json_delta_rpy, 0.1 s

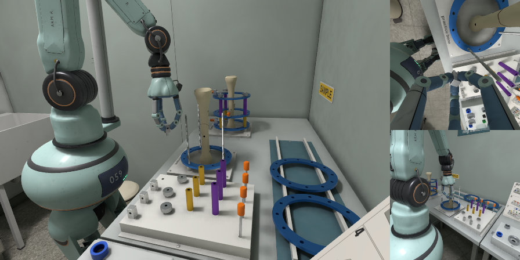R 276 52 145, 5 -11 -99, 74 -66 11, 12, tips 0 -13 145, 13 7 146, -13 7 146. Base. Camera 560 -535 349, -29 90 -33, 96 29 -6

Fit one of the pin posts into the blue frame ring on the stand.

{"arm": {"position": {"x": 2.6, "y": 16.4, "z": -13.6}, "rotation": {"roll": -0.4, "pitch": 0.1, "yaw": 7.0}, "grip": 0.00}}
